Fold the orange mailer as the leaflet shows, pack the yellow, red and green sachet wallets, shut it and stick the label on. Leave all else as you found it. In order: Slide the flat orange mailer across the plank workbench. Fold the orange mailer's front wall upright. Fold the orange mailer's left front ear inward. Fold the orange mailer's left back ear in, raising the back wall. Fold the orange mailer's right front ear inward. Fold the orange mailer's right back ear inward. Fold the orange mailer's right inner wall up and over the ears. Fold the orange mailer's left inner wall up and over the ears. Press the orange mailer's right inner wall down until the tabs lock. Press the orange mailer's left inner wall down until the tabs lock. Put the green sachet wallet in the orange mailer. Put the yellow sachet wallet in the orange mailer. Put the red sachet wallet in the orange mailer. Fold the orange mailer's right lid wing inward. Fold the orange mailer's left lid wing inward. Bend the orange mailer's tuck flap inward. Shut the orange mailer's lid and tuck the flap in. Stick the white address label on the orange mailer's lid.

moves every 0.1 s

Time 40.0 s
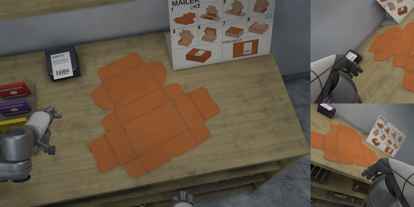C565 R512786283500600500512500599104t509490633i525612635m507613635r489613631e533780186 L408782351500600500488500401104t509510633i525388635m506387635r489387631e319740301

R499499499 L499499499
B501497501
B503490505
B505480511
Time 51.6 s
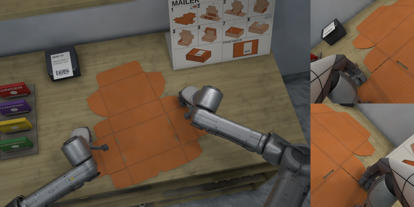C565 R527821389508599486451516586045t514520634i525582635m506582635r489583631e597748313 L433821350504599484526483405044t514480634i525421636m506418635r489418631e375777270

R495500478499504499500 L487501492500504500500
R495500478499505499500 L487501492500505500500i500498500
R494500478499505500500 L487500493499505500500
R495501478500504500500i501499501 L488500493499505500500i500498500
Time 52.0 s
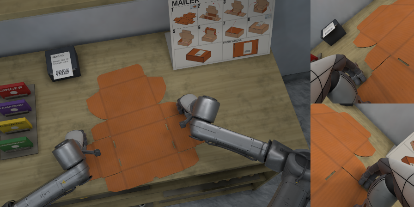C565 R525820381507599485457517589045t514520634i525582635m506582635r489583631e600750310 L428821347503599483520483403045t514480634i525419635m506418635r489418631e370776266

R495502478500504500500 L488501494499505500500i500498500
R495502478499504500500e502504496 L488501494500505500500
R495502477498505499500e502504496 L488501494500505500500
R495502477499505499500e502504496 L487501494500506500500i500499501
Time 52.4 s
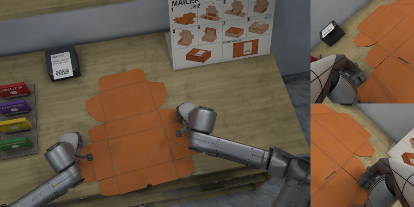C565 R523820372506599485463516592045t514520634i525581636m506582635r489583631e602752307 L423821345502599483512483402046t514480634i525418635m506418635r489418631e365774262

R495500479499504500500e501505496 L487499495499506500500
R499488490 L491489499e490487502
R502474502i500500499 L497476503500501500500
R499464509500495500500 L504465500503501499500
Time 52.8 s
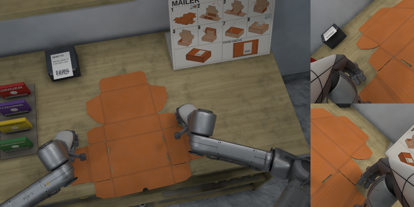C565 R522814369506599484466516593045t514520634i525581635m506582635r489583631e604750306 L419815345501599484507484402046t514480634i525417636m506418635r489418631e361769262

R494464510500490501500 L509463492506502499500i500501499
R489474512501485501500 L516473483511503499500
R487487515501482502500 L522488477514504499500
R486495516501481502500 L525498474516504498500
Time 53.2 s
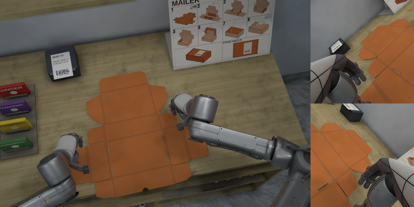C565 R518805375507599487445515583045t514520634i525581635m506582635r489583631e603743311 L427805339502600500502500400045t514480634i525418635m506418635r489418631e359770258

R487497517502481502500 L526500474516505498500
R486498516502481503500 L526500474516505498500e506522472
R487497516502481503500 L527501474516505498500e508522472
R487497516502481503500 L527501474516505498500e510524469
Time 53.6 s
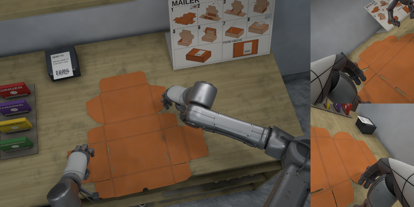C565 R513805381507599491426511567045t514520634i525581635m506582635r489583631e598740316 L437805330505598521496521402046t514480634i525418635m506418635r489418631e361780246

R487498516502481502500 L526501474517505498500e512524466
R486498516502481502500 L525501474517504498500e513522465
R486497516502481503500 L526502474516504498500
R486497516502481503500 L526502474516505498500
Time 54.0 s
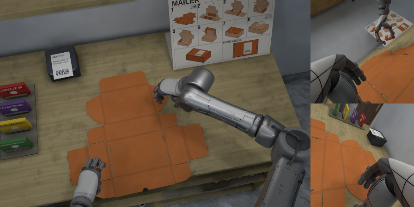C565 R507804389505600495410507544045t514520634i525581635m506582635r489583631e590738322 L447805321509590543491543410046t514480634i525418635m506418635r489418631e367789232

R487497516502481502500 L526502474517505497500
R487497517502481502500 L526502474517505497500e513513464
R487497516501481502500 L526503474517505498500
R487497516501481502500 L526503475517506498500
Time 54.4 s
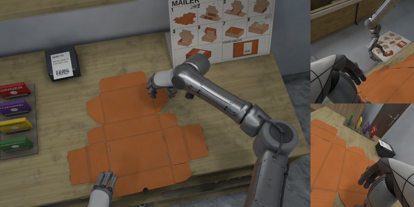C565 R501803397502600498401502514045t514520634i525581635m506582635r489583631e579738328 L459805310515575565487566426046t514480634i525418635m506418635r489418631e373795216

R487497516502481501500 L526503475516506498500e511507474
R487498516502482502500 L526503475516505498500e509505483
R487498515502483502500 L525503476515505498500
R492498509502489501500 L516503484510504499500
